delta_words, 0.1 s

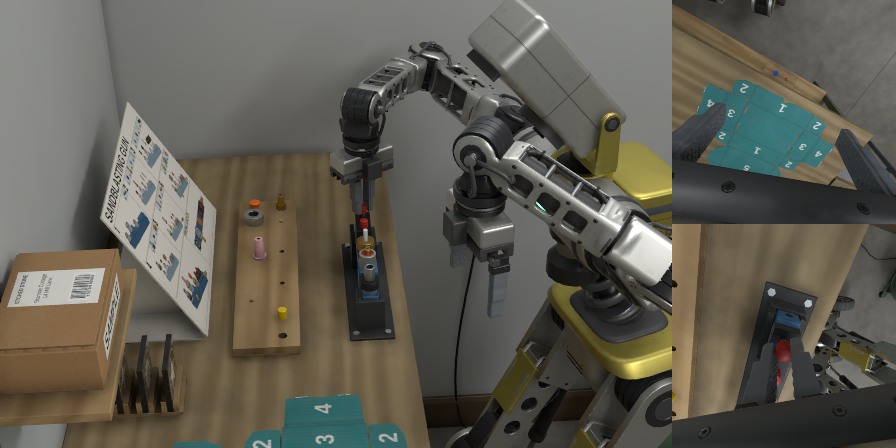R 18 1124 1788, 0 100 0, 84 0 54, 14. L 162 889 1214, 0 100 0, 32 0 -95, 110. Camera 1244, -2 55 84, 100 3 0

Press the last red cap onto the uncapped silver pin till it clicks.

R down 8 tipaway 0 close 8 L right 0
